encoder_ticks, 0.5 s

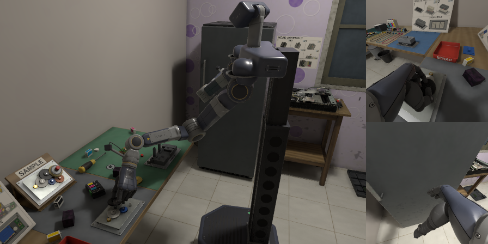R joints 36 50 71 85 -35 -55 31, 180 -765 136, 40 -36 -84, -67 -75 0, 96, tips 15 -12 123, 21 106 124, 4 106 125, -13 107 122, -28 104 102. L joints -4 44 55 62 -71 -61 100, 531 546 53, 42 27 -87, 54 -84 0, 6, tips 19 -32 106, 18 -61 109, 7 -44 68, -10 -41 61, -22 -41 55. Torso joints 633. Base. Camera 130 1273 733, 16 -90 -40, -98 -18 1
2459,2615,2855,3013,1645,1425,2397,96,15,-12,123,21,106,124,4,106,125,-13,107,122,-28,104,102,2000,2544,2674,2754,1235,1359,3190,6,19,-32,106,18,-61,109,7,-44,68,-10,-41,61,-22,-41,55,633,0,0,2048

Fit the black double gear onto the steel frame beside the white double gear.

2459,2615,2855,3013,1645,1425,2397,96,15,-12,123,21,106,124,4,106,125,-13,107,122,-28,104,102,2003,2541,2674,2750,1236,1362,3193,2,18,-33,105,18,-57,107,7,-44,67,-11,-41,61,-21,-41,55,633,0,0,2048
